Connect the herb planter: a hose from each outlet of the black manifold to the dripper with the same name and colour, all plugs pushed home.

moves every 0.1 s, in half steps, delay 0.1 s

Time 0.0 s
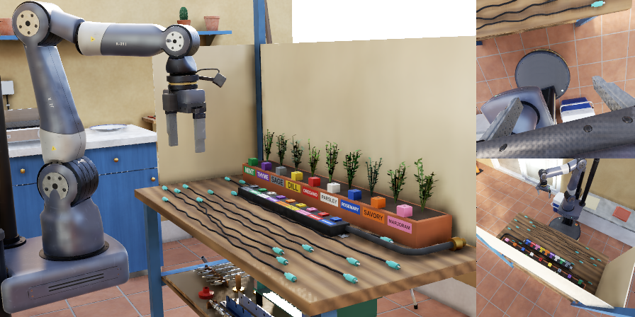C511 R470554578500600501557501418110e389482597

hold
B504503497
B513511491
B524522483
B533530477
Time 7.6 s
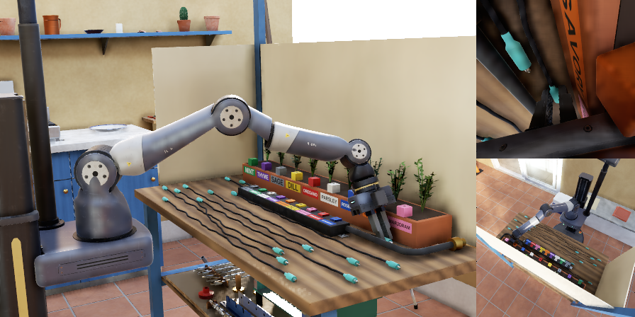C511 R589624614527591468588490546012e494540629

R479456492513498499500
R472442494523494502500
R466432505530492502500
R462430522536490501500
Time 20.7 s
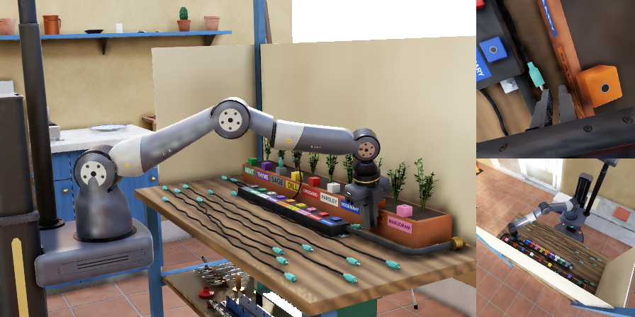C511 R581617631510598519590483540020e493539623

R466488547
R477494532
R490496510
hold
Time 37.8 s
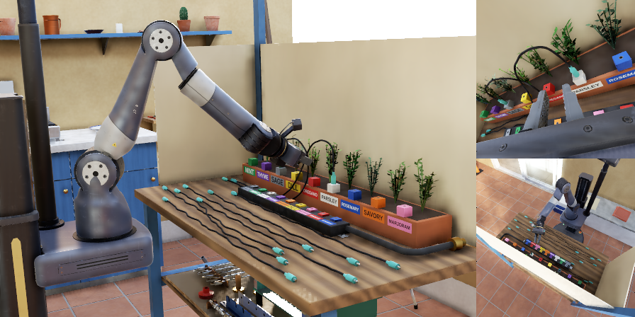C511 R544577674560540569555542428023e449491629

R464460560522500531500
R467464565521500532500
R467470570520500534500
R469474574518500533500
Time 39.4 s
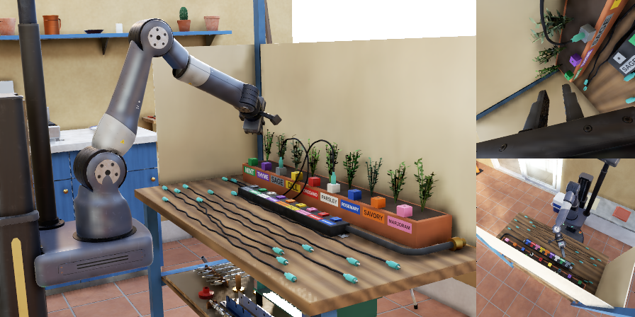C511 R514566740517551584471584455023e444493651

R468518578500510537500
R468520575499510536500
R466524577499510536500
R469530577497512535500
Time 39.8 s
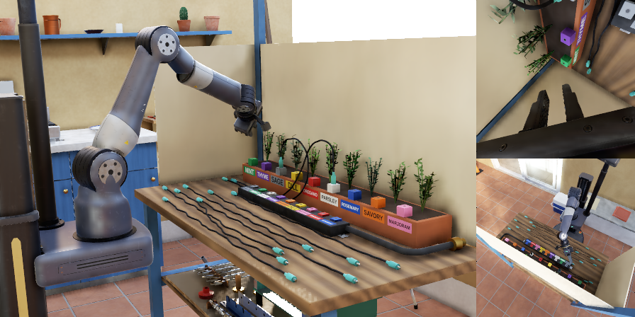C511 R507571758508556583445572457023e447498661

R470534575497514535500
R469538574496514536500
R470542569494514535500
R472546566494516533500
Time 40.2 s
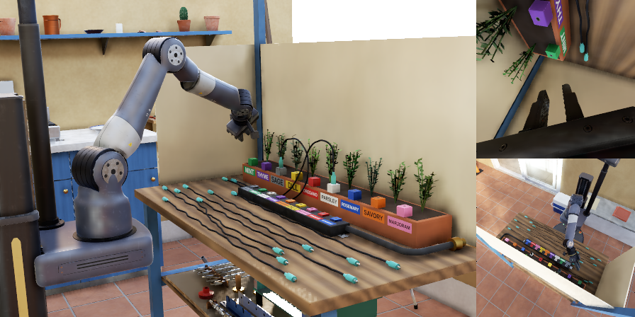C511 R500579775500560580424552461023e450506673

R470552565491518533500
R472558559491518533500
R475566556492520531500
R475568551490520530500
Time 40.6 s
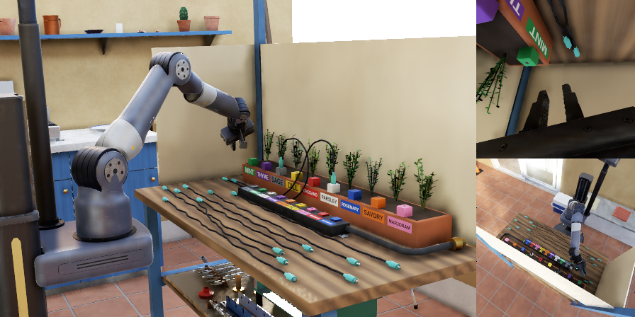C511 R494592789495565576409529469023e452517685

R476572547490520530500
R480568538491520526500
R484562528492518521500
R489546519495514514500
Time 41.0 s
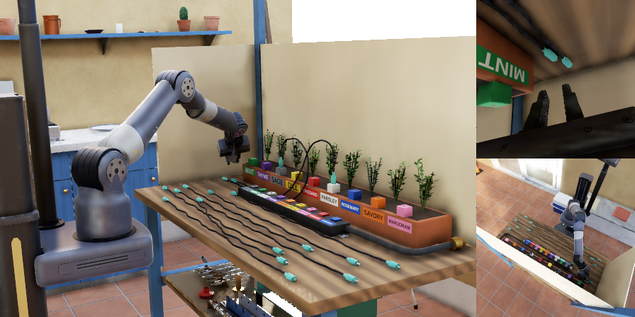C511 R489608799492570571402507482023e453530694

R492532511499508509500
R494518505499504504500
R496510502
R497504500
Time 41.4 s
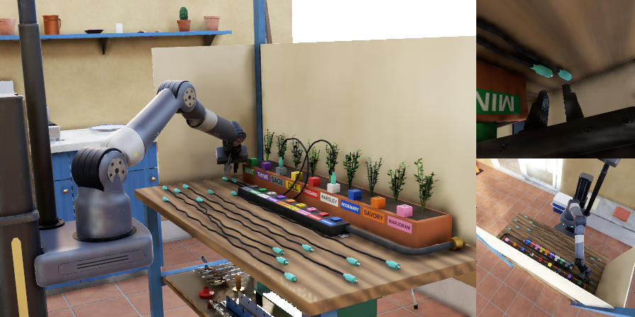C511 R488615802492571570401500488023e453534697

R500500497500500500500
hold
R501496498
hold
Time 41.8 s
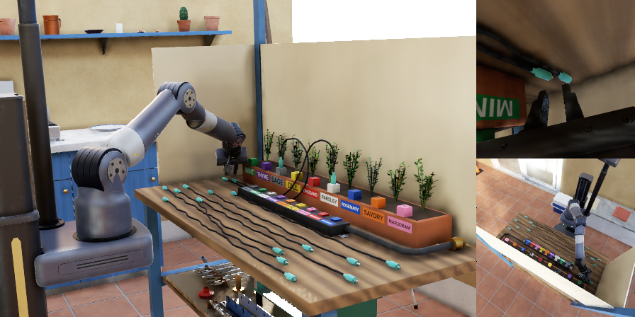C511 R488616802491571570401500488023e453535697

hold
R488508503500494500500
R479518509500490500500
R476520512500488500500
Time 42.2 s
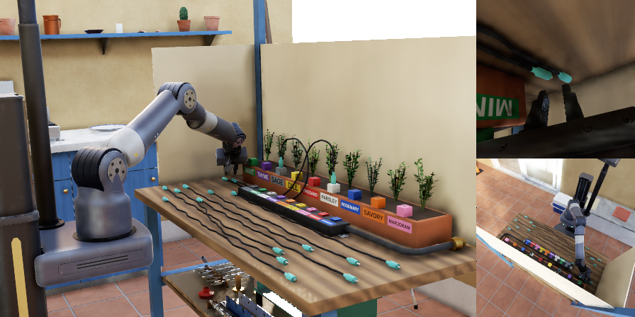C511 R486617803489571570401500485023e453537698

R482518511502490501500
R485518511502494501500
R490518510500498500500
R494514508
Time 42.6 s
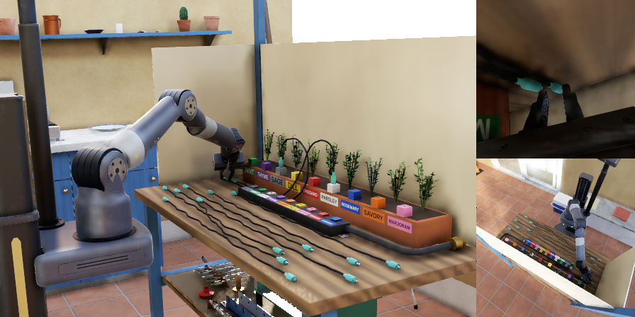C511 R482622806485571569402500479023e453542700

R495510504
R496504502
hold
R497504500500500500477
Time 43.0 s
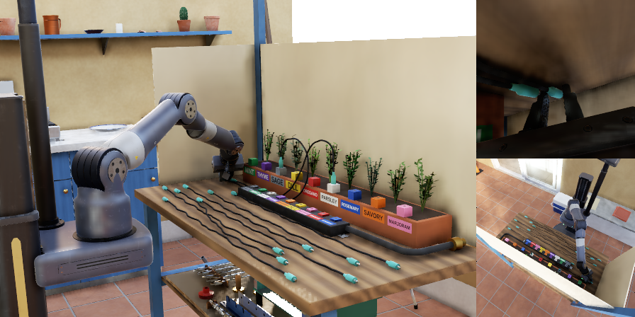C511 R482623807485571569402500479023e453543701

hold
hold
hold
R500502500
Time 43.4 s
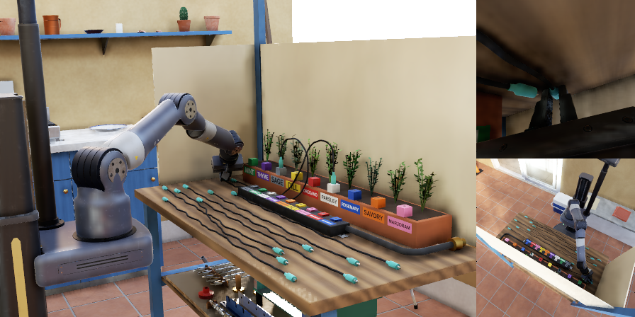C511 R481623807485571569402500478012e453544701

R500490500
R500474500498500496500
R500450497494496488500
R499434494487494481500
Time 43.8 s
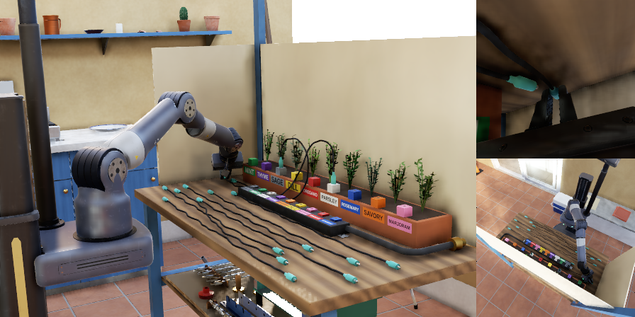C511 R482618807487573567403503477012e451540700

R501424491482494474500
R503418485481492469500
R507422473481490469500
R513426462480488470500
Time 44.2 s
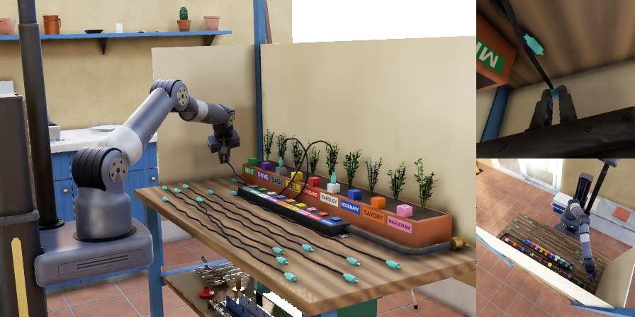C511 R483602804500583556407520470012e446530698

R514432451478488469500
R515440442478488469500
R518448434478486472500
R522456429480484473500
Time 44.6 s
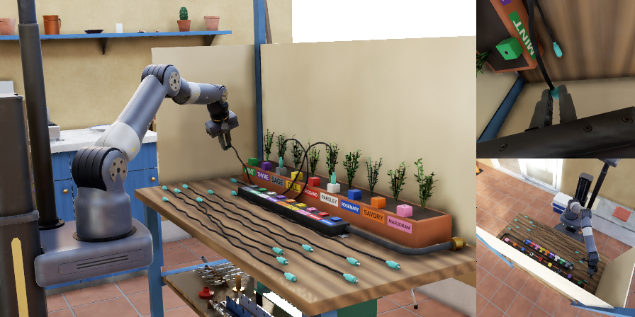C511 R486589793515589543417535456012e441519693

R524460426480484470500
R521464424478484472500
R521470424479484475500
R523476420479482475500
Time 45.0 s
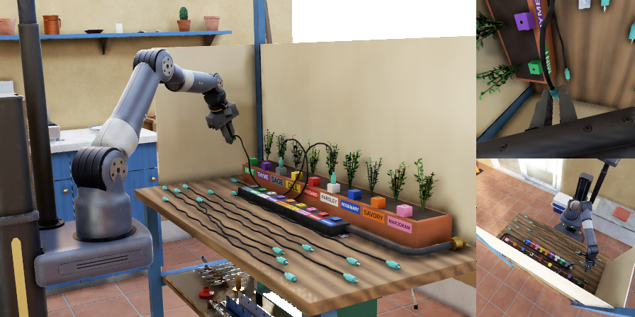C511 R492581777529590532432543440012e438508684

R524480419480480473500
R524482419479480475500
R523488418479480475500
R524494416479478475500
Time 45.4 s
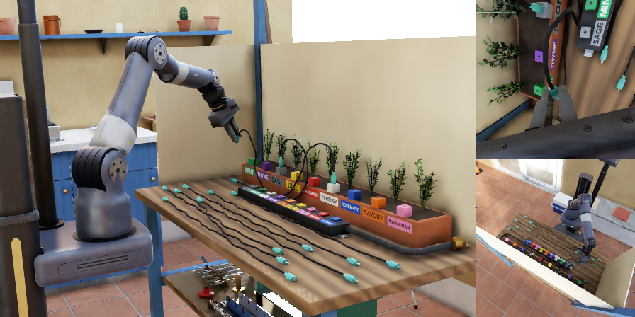C511 R497578759542587524452544424012e434499674

R523498418479478478500
R524500419478478479500
R524506419478476479500
R525512417478476479500
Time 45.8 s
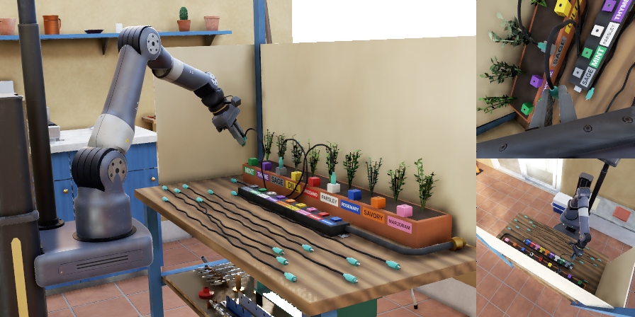C511 R503578741553583519474537411012e432493665

R526520420480476480500
R526526427480474480500
R529536432479474482500
R533546440479474482500
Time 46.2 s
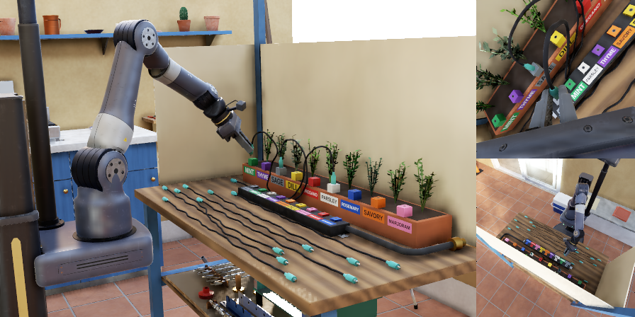C511 R509584726561577518497525403012e432491659

R537558453479472485500
R537564465479472485500
R536562481481474486500
R531558491481476489500
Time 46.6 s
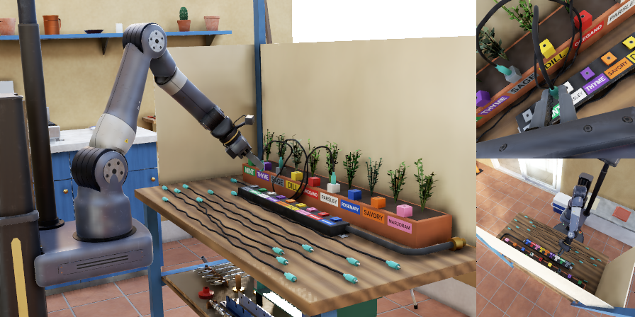C511 R517598718566572519520508402012e440495662

R525544496489484492500
R520532500494490495500
R512520501495494496500
R507512500
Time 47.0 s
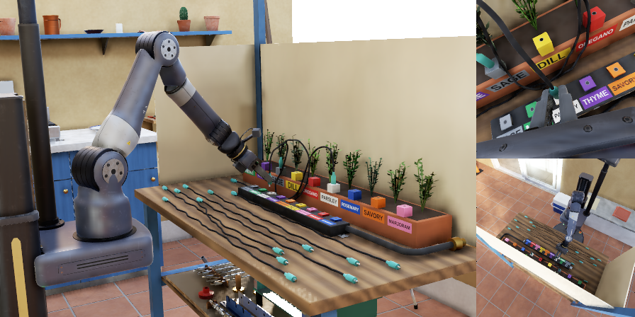C511 R522606718567571520529500404012e445499666

hold
hold
hold
R498506499500498497500
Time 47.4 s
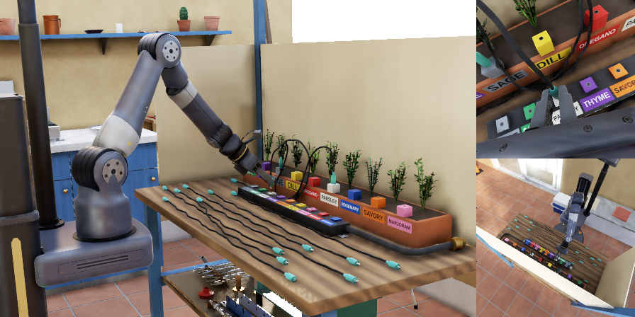C511 R522607718568571520529500404012e446500667

R498514499
R498516499500498497500
R498516499
R498518499499500502500
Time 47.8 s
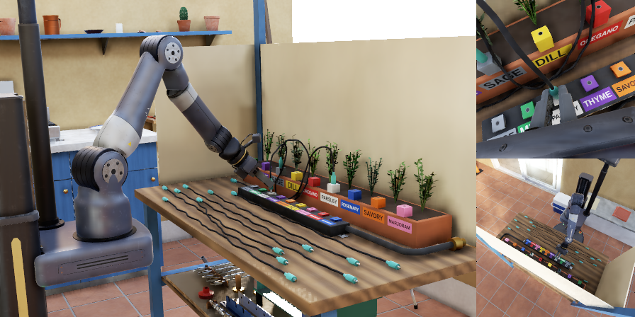C511 R522610718569569521530499405012e447502668

R500522497499500504500
R500532497498500506500
R497538498497500510500
R495544496
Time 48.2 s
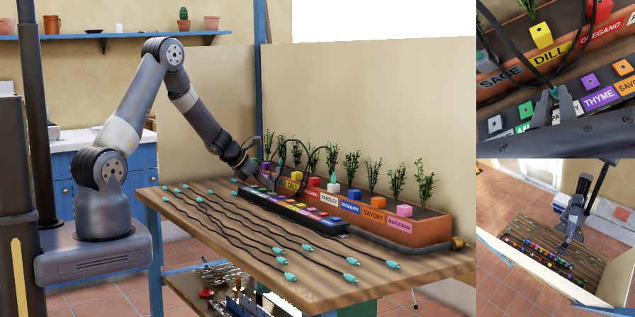C511 R522612719568570521530499405012e449503670

R496546495497500510500
R495540496
R495538496
R495524496497498508500
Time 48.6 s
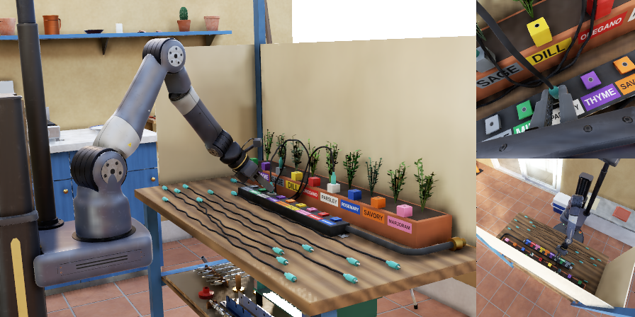C511 R522613719568570521530499405012e449504670

R498512496498498503500
R498502496499498502500
R498496496500500500500
R497494498
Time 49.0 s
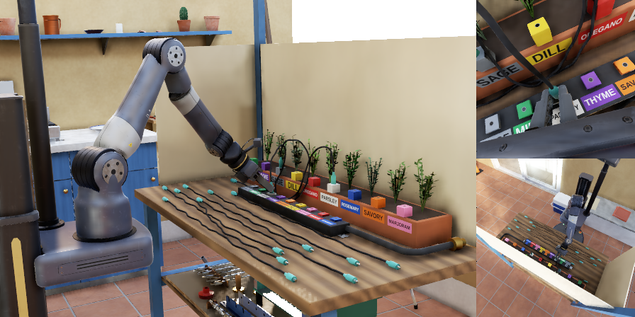C511 R522613719568570521530499405012e449503669

hold
hold
R500498497
hold
hold
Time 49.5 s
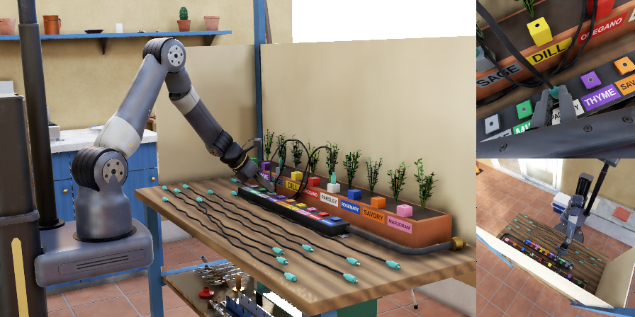C511 R522613719568570521530499405012e449503670

hold
R500498497500500500510
R500498497500500500508
hold
hold
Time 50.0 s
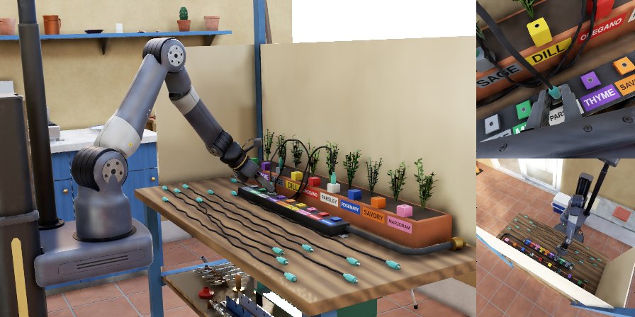C511 R523613718568570521530499405020e449503669

R494494498500500500506
R486484495
R479472492502502501500
R473464490506508502500
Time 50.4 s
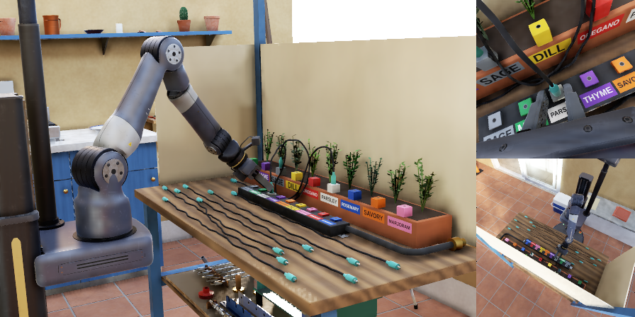C511 R520610718568571521530499405026e446501668

R467460491511514505500
R463460493516520512500
R458464499519524514500
R457470508521526515500
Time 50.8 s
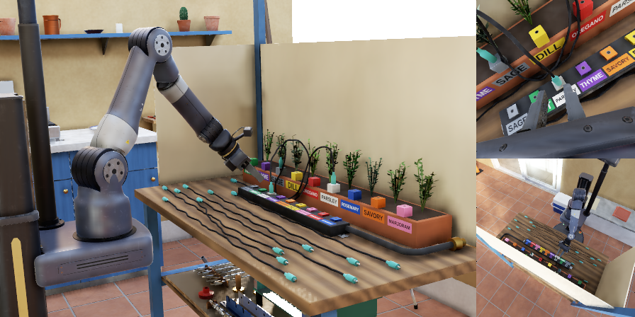C511 R512602717565573519516512402026e438495663

R457474518521526515500
R458480524521526515500
R459484529521526515500
R461488533521526515500
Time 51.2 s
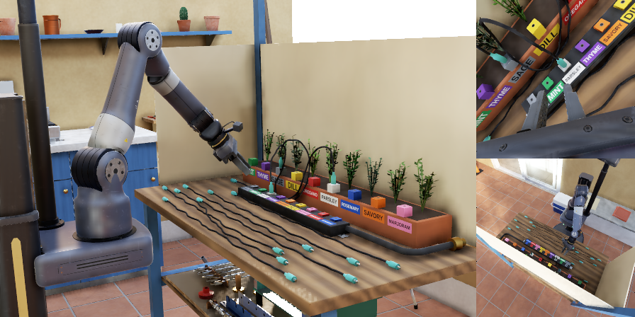C511 R502597722560578519493528404026e433492661

R466492537521524515500
R469494542521524518500
R473494544521524518500
R474496546521524518500
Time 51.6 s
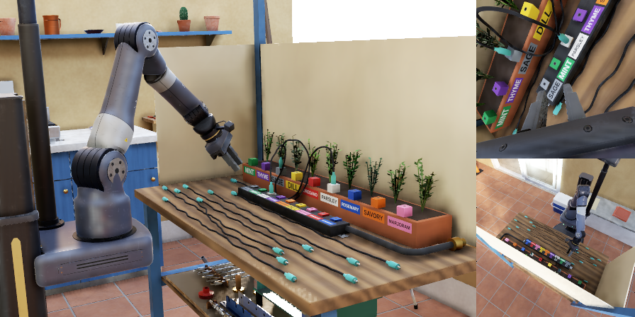C511 R495596732554582520471541413026e431493664

R478498548521524518500
R482500549521522518500
R484500550523522519500
R488500551522522521500
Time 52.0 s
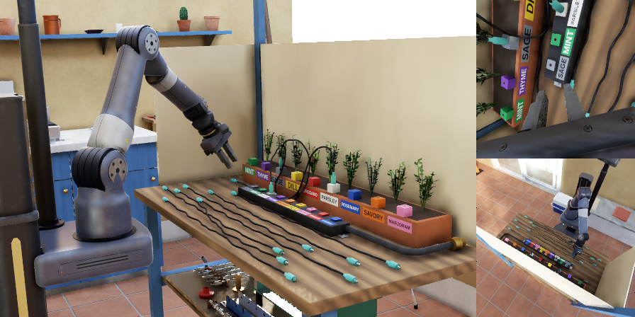C511 R491596743546585525450548428026e432495668

R490500552522522521500
R492504551522520521500
R494504553522520521500
R497504552522520521500
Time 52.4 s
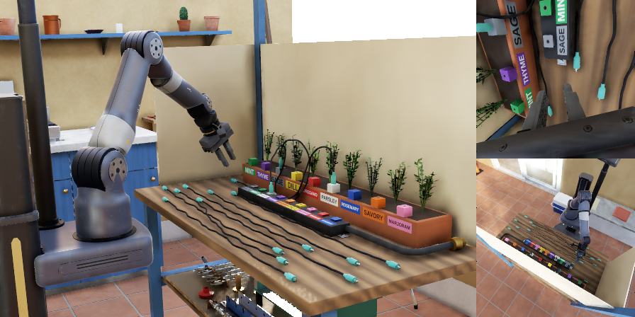C511 R489597755536588532432548445026e434499674

R498504550522520521500
R501504550522520521500
R504506550521520522500
R505506551522518524500
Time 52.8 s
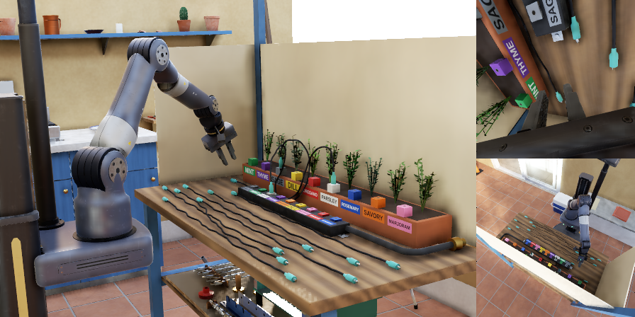C511 R489598767527587541417543465026e438504679

R505508551522518524500
R506510549522518524500
R509512549521518522500
R510516547521516522500
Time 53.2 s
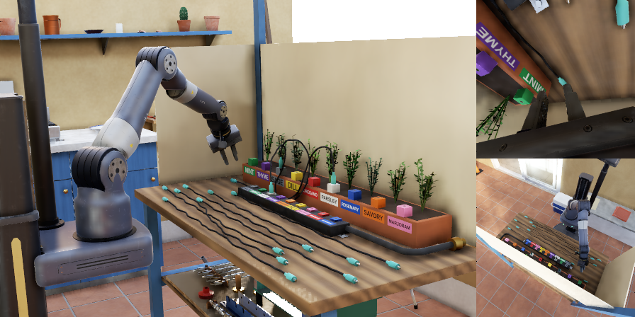C511 R491601779518584551406531483026e442511684

R507520545522516524500
R506522544524516525500
R505526541522516524500
R503530534521514522500
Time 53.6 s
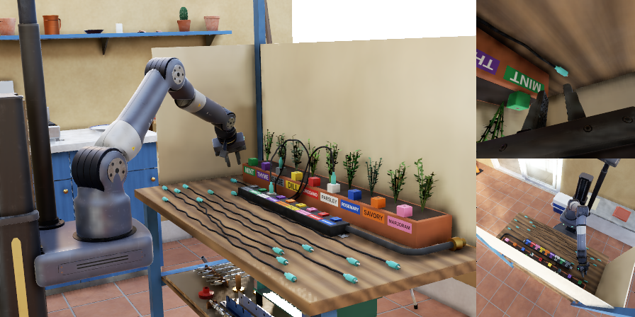C511 R492607789510577563401514499026e447519689

R500530527518512520500
R497526518514510518500
R496522512511506513500
R495516506
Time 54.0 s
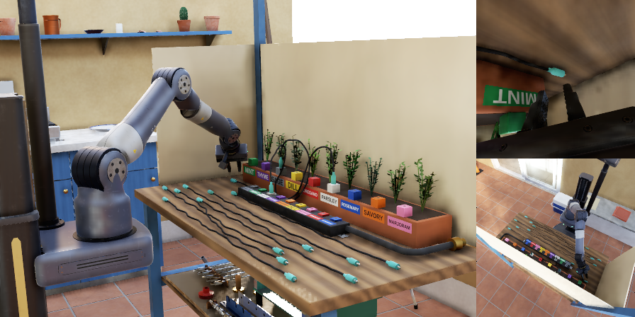C511 R492613794505571570400500508026e451525692

R495508504
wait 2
R500498497
hold
R500502500
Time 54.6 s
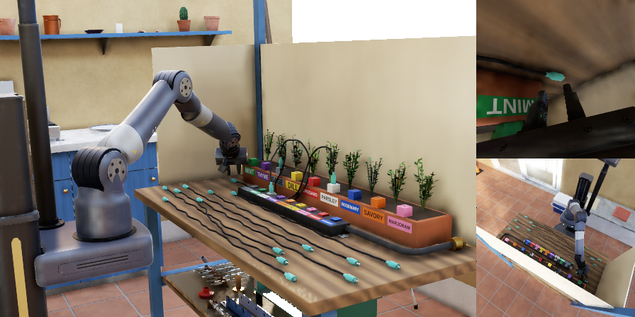C511 R491614795505571570400500507026e451526693

R499512509
R498520516
R498522516
R499520512
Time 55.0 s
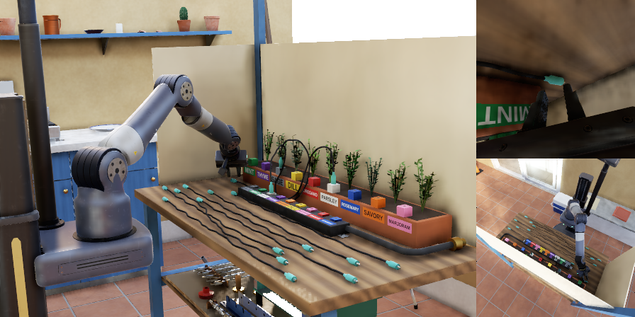C511 R491619798505571570400500507026e451531695

R496520509
R494518508
R495514504
R497510500
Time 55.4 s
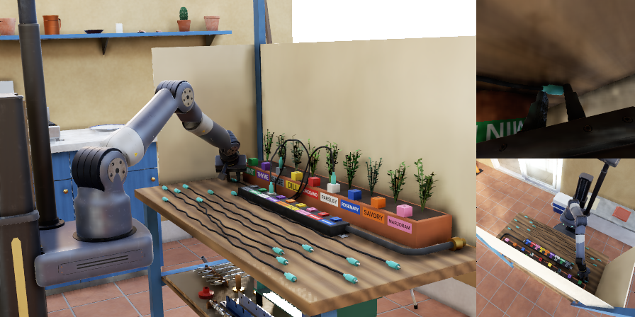C511 R490623800505571570400500507026e451534697

hold
hold
R497502498500500500490
hold
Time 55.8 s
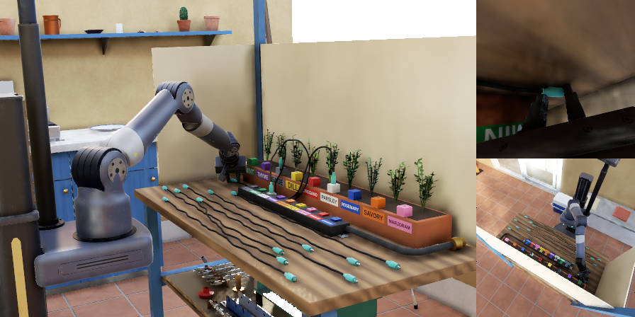C511 R490623800505571571400500508023e451535698

hold
hold
R500502497500500500492
R500502497500500500492
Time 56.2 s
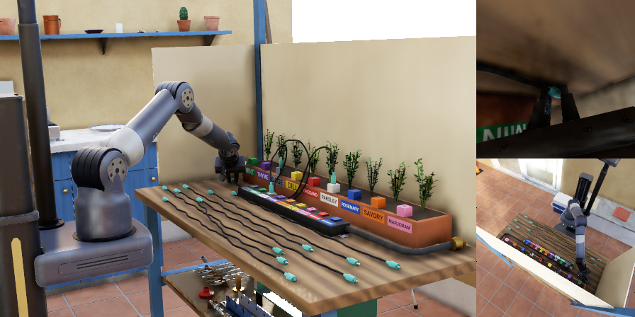C511 R490623800505571571400500508013e451535698

R501502498500500500493
R501502498498500499494
R501502498498500499494
R501490498
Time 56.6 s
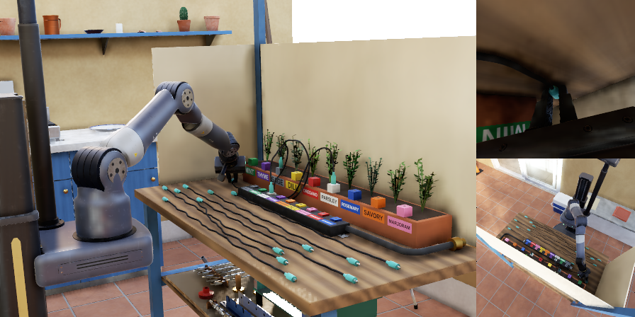C511 R490623800505571570400500507012e451535698

R502476497500498497500
R500458497496492492500
R498450496489486487500
R498442496486482482500
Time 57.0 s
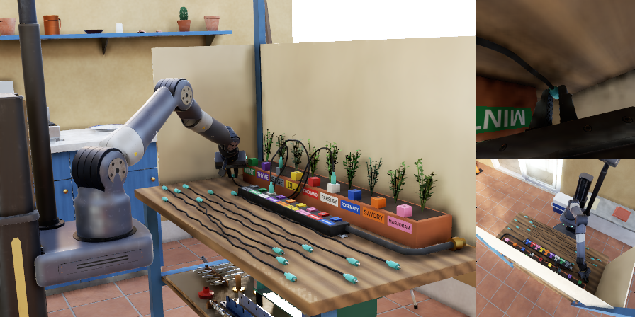C511 R490616800505573568400506501012e450531696

R499440494482478480500
R500438493482476477500
R501440488482476477500
R503440482482476477500
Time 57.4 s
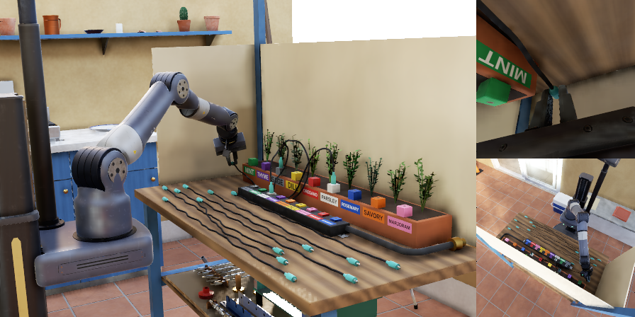C511 R490603799507581559404521482012e447526695

R502442477482478477500
R501446471481478479500
R502446467481476479500
R504450461482476477500
